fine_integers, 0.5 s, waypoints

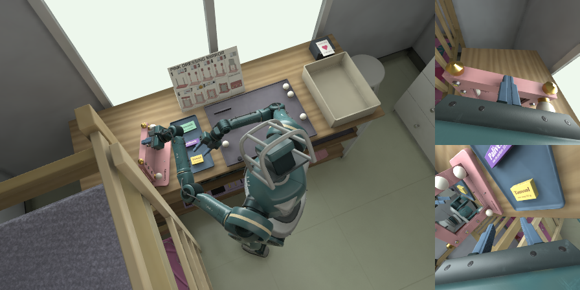R 459 -93 134, 43 62 -65, -72 -20 -67, 54. L 696 26 286, 77 36 -52, 44 -90 2, 0. Base. Camera -21 467 1800, 22 -35 -91, -90 -43 -6
45924,-9349,13353,-19476,11922,-615,5420,69598,2617,28629,-25093,-5930,-14116,0,0,0,0

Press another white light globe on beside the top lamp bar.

41034,-19667,10560,-15288,17974,3786,5419,69749,2982,25983,-25463,-6007,-13287,36,-20,-10,-2
